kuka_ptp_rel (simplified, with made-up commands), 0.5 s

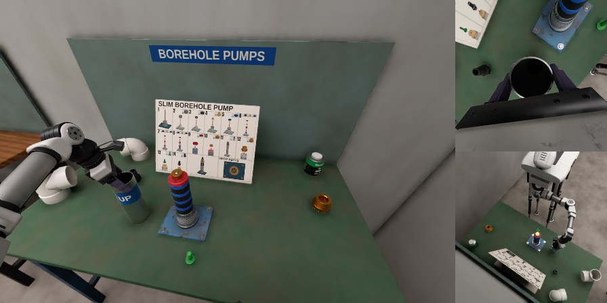R joints -92 96 83 80 68 88 61, 652 406 203, 22 -26 -94, -77 -64 0, 75. Torso joints 686. Base. Head 5 36. Camera 257 8 646, 80 7 -59, 9 -100 0

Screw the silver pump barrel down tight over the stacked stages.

PTP_REL {A1 0.07, A2 4.24, A3 -3.12, A4 -1.07, A5 -2.73, A6 1.89, A7 -5.91}
GRIP(64.3)
